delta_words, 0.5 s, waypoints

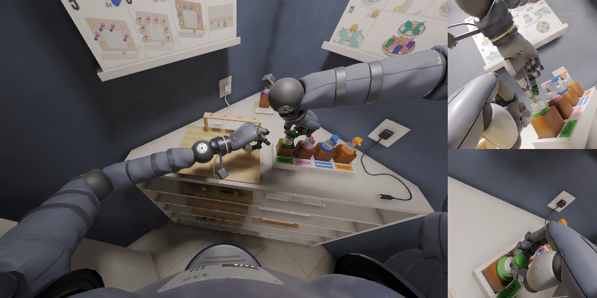R 233 377 367, 3 100 9, 94 -6 33, 11, tips 17 34 123, 25 61 125, 6 60 124, -10 43 56, -22 42 51. L 149 400 344, 81 55 21, -50 83 -24, 0, tips 21 -44 80, 17 -47 124, 6 -44 74, -10 -41 66, -22 -39 60. Camera 1393, 0 78 62, 100 0 0

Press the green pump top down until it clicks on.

R right 0 cw 2 open 7t500495501i500504500m500504500r500500500l501499501 L right 0 tipaway 0t500500500i500499500m500500500r500501501l500500500
